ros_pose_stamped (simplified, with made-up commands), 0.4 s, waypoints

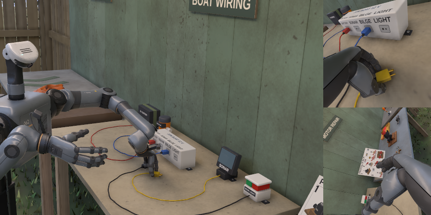R 492 -256 383, 60 80 -1, 75 -57 -33, 96, tips 17 -13 122, 29 106 123, 6 107 125, -18 107 121. L 531 346 20, 22 -2 -98, 8 -100 4, 35, tips 17 -20 123, 26 -72 124, 6 -72 124, -13 -40 66. Base. Camera 991 -1384 858, -23 93 -28, 97 25 3
right_pose: {position: {x: 0.4924, y: -0.2562, z: 0.3828}, orientation: {x: -0.680, y: -0.208, z: -0.568, w: 0.415}}
right_gripper: {position: 0.0960}
right_thumb: {thumb_x: 0.0168, thumb_y: -0.0127, thumb_z: 0.1219}
right_index: {index_x: 0.0291, index_y: 0.1060, index_z: 0.1235}
right_middle: {middle_x: 0.0056, middle_y: 0.1070, middle_z: 0.1246}
right_ring: {ring_x: -0.0180, ring_y: 0.1068, ring_z: 0.1211}
left_pose: {position: {x: 0.5306, y: 0.3459, z: 0.0204}, orientation: {x: 0.993, y: 0.044, z: 0.110, w: 0.014}}
left_gripper: {position: 0.0354}
left_thumb: {thumb_x: 0.0167, thumb_y: -0.0201, thumb_z: 0.1232}
left_index: {index_x: 0.0258, index_y: -0.0718, index_z: 0.1244}
left_middle: {middle_x: 0.0056, middle_y: -0.0722, middle_z: 0.1244}
left_ring: {ring_x: -0.0131, ring_y: -0.0401, ring_z: 0.0664}
base: {forward: 0.0000, left: 0.0000, turn_left: 0.000}

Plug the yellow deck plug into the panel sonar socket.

right_pose: {position: {x: 0.4920, y: -0.2563, z: 0.3833}, orientation: {x: -0.679, y: -0.209, z: -0.568, w: 0.415}}
left_pose: {position: {x: 0.5303, y: 0.3458, z: 0.0172}, orientation: {x: 0.994, y: 0.044, z: 0.096, w: 0.017}}
left_gripper: {position: 0.0245}
left_thumb: {thumb_x: 0.0168, thumb_y: -0.0258, thumb_z: 0.1232}
left_index: {index_x: 0.0256, index_y: -0.0653, index_z: 0.1244}
left_middle: {middle_x: 0.0056, middle_y: -0.0652, middle_z: 0.1242}
left_ring: {ring_x: -0.0132, ring_y: -0.0402, ring_z: 0.0661}
base: {forward: -0.0001, left: 0.0000, turn_left: 0.000}
